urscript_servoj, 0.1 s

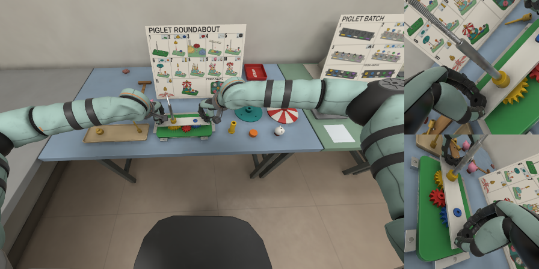R joints 90 43 -86 95 78 -49 48, 551 -8 58, -1 -1 -100, 68 73 -1, 17, tips 20 25 104, 20 55 105, 5 55 105. L joints 70 62 -68 114 65 -82 99, 541 182 57, -1 -1 -100, -100 0 1, 20, tips 11 -23 104, 20 -56 105, 6 -56 105. Torso joints 193. Base. Head 1 46. Camera 170 3 518, 54 1 -84, 2 -100 0
servoj([1.5697, 0.7592, -1.5002, 1.6569, 1.3583, -0.8555, 0.8407]) # right
rq_move(200) # right
set_thumb([0.020, 0.025, 0.104]) # right
set_index([0.020, 0.055, 0.105]) # right
set_middle([0.005, 0.055, 0.105]) # right
servoj([1.2174, 1.0846, -1.1825, 1.9841, 1.1390, -1.4374, 1.7275]) # left
rq_move(192) # left
set_thumb([0.011, -0.023, 0.104]) # left
set_index([0.020, -0.056, 0.105]) # left
set_middle([0.006, -0.056, 0.105]) # left
set_torso([0.193])
set_base([0.000, 0.000, 0.0000])
set_head([0.0166, 0.8032])

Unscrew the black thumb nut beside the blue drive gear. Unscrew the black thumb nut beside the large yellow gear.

servoj([1.5296, 0.7465, -1.4361, 1.5122, 1.8138, -0.8088, 0.0507]) # right
rq_move(251) # right
set_thumb([0.011, 0.035, 0.101]) # right
set_index([0.019, 0.048, 0.103]) # right
set_middle([0.005, 0.049, 0.103]) # right
servoj([1.2873, 0.9466, -1.2239, 1.9296, 1.3121, -1.9121, 2.3707]) # left
rq_move(240) # left
set_thumb([0.014, -0.036, 0.100]) # left
set_index([0.019, -0.052, 0.104]) # left
set_middle([0.005, -0.051, 0.103]) # left
